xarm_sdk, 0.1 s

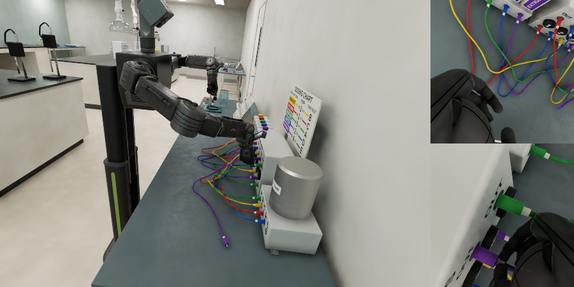R 578 -116 145, 38 78 -50, -2 -53 -85, 0, tips 14 31 90, 16 46 91, 5 37 53, -9 36 47, -18 35 43. L 327 246 366, -26 -91 -32, -43 -18 88, 11, tips 14 -23 91, 14 -56 92, 6 -37 62, -9 -33 55, -18 -33 50. Base. Camera 406 -1061 628, -1 91 -41, 99 6 9
right.set_servo_cartesian([577.5, -115.6, 145.5, -120.6, -10.8, -19.4])
right.set_gripper_position(0)
right.move_thumb(13.6, 31.5, 89.9)
right.move_index(15.6, 46.3, 90.9)
right.move_middle(5.5, 37.5, 53.2)
right.move_ring(-8.9, 35.7, 46.9)
right.move_little(-18.3, 34.8, 42.7)
left.set_servo_cartesian([327.3, 245.7, 366.3, 109.7, -20.3, -23.2])
left.set_gripper_position(118)
left.move_thumb(14.2, -22.7, 90.9)
left.move_index(14.4, -56.1, 91.8)
left.move_middle(5.7, -36.9, 62.0)
left.move_ring(-8.6, -33.5, 55.2)
left.move_little(-18.1, -32.7, 49.9)
base.move(0.0, 0.0, 0.0)

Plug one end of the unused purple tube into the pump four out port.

right.set_servo_cartesian([577.6, -114.8, 144.6, -120.5, -10.7, -19.0])
right.move_thumb(14.6, 29.5, 88.9)
right.move_index(15.6, 48.3, 89.9)
right.move_middle(5.5, 37.5, 58.2)
right.move_ring(-8.9, 34.7, 51.9)
right.move_little(-17.3, 33.8, 46.7)
left.set_servo_cartesian([328.3, 245.9, 365.9, 109.7, -20.2, -23.2])
left.set_gripper_position(124)
left.move_thumb(14.1, -22.7, 90.9)
left.move_index(13.9, -56.6, 92.0)
left.move_middle(5.7, -36.2, 61.7)
left.move_ring(-8.9, -33.8, 55.1)
left.move_little(-17.9, -32.7, 50.0)
base.move(0.1, 0.0, 0.0)
